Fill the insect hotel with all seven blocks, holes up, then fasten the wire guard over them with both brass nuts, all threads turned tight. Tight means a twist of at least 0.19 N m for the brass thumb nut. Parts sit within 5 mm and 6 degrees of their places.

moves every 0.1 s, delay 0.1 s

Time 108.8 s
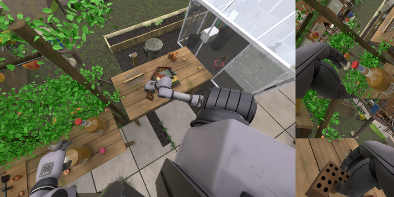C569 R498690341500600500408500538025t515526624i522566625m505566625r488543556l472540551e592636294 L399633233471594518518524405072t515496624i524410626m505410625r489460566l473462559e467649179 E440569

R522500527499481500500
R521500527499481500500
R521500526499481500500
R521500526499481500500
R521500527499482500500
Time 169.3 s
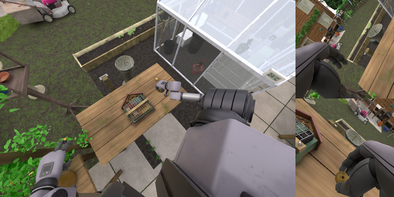C569 R524703350500600501426499567023t515526624i522564626m505564626r488543556l472540551e610627296 L405634234471594518518524405072t515496624i524410626m505410625r489460566l473462559e474650180 E440569

R467498480499482500500
R466498480500481500500
R467499480500481500500
R469498480500482500500
R473498483500485500500
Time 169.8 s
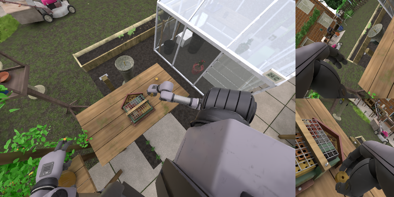C569 R505702337500600500406500535023t515526624i522564626m505564626r488543556l472540551e595641288 L405634234471594518518524405072t515496624i524410626m505410625r489460566l473462559e474650180 E440569

R478499487500488500500
R488499493500493500500
hold
hold
hold
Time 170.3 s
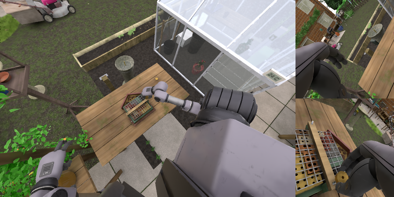C569 R497702333500600500402500520023t515526624i522564626m505564626r488543556l472540551e589644286 L406634234471594518518524405072t515496624i524410626m505410625r489460566l473462559e474650180 E440569

R500505501499497500500
R501509501499494501500
R501510501499492501500
R501511500499492501500
R500509500499494501500
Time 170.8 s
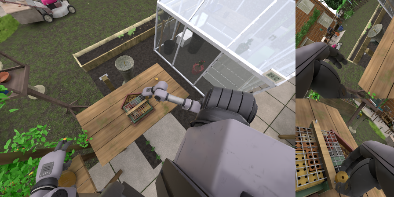C569 R498705333499600499401499512023t515526624i522564626m505564626r488543556l472540551e589644289 L406634234471594518518524405072t515496624i524410626m505410625r489460566l473462559e474650180 E440569

R500507500
R500505500
R500505500
hold
Rt503515496
